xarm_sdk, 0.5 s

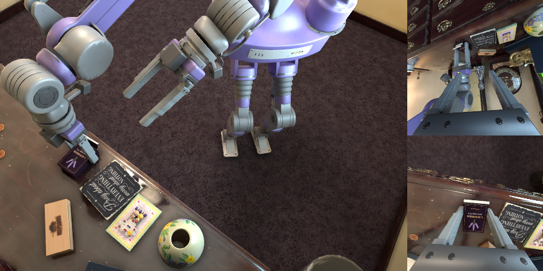R 415 -631 17, 2 -1 -100, 62 79 0, 54. L 412 -474 179, 35 -77 -53, 91 40 1, 66. Camera 730 -405 616, -48 10 -87, 13 99 4
right.set_servo_cartesian([414.5, -631.2, 16.6, 179.7, 1.0, 141.8])
right.set_gripper_position(569)
left.set_servo_cartesian([412.0, -473.6, 179.4, 179.0, 58.0, 113.0])
left.set_gripper_position(703)

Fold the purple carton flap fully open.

right.set_servo_cartesian([414.9, -631.2, 14.1, 179.7, 1.0, 141.7])
right.set_gripper_position(761)
left.set_servo_cartesian([411.9, -473.6, 179.3, 179.0, 58.1, 113.0])
